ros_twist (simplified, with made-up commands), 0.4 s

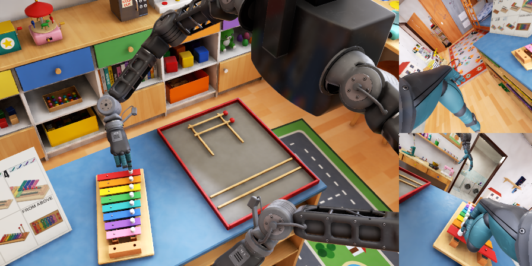R 452 -262 67, 1 35 -94, 26 90 34, 0, tips 21 44 80, 17 48 125, 6 44 75, -10 40 66. L 430 318 239, 0 0 -100, -100 0 0, 96, tips 15 12 123, 21 -106 124, 4 -106 125, -13 -107 122. Camera 716 665 1171, -36 -61 -71, -86 50 1

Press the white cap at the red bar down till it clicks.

right_twist: {linear: {x: -0.017, y: -0.006, z: 0.089}, angular: {x: 0.01, y: 0.02, z: -0.15}}
right_gripper: {position: 0.000}
right_thumb: {thumb_x: 0.000, thumb_y: 0.000, thumb_z: 0.000}
right_index: {index_x: 0.000, index_y: 0.000, index_z: 0.000}
right_middle: {middle_x: 0.000, middle_y: 0.000, middle_z: 0.000}
right_ring: {ring_x: 0.000, ring_y: 0.000, ring_z: 0.000}
left_twist: {linear: {x: 0.000, y: 0.000, z: 0.000}, angular: {x: 0.00, y: 0.00, z: 0.00}}
left_gripper: {position: 0.096}
left_thumb: {thumb_x: 0.000, thumb_y: 0.000, thumb_z: 0.000}
left_index: {index_x: 0.000, index_y: 0.000, index_z: 0.000}
left_middle: {middle_x: 0.000, middle_y: 0.000, middle_z: 0.000}
left_ring: {ring_x: 0.000, ring_y: 0.000, ring_z: 0.000}
